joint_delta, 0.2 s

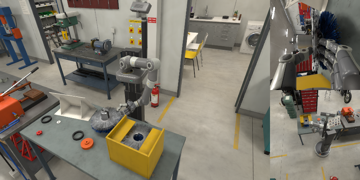R joints -65 70 -10 123 -96 77 -11, 435 58 123, 65 -74 -20, -13 15 -98, 15, tips 0 -17 172, 30 22 180, 0 22 179, -30 22 180. Torso joints 966. Base. Camera 1520 724 1192, -76 -34 -55, -38 93 -4

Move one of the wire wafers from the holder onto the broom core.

R499501501500499499502501t500498500i500502500m500502500r500502500
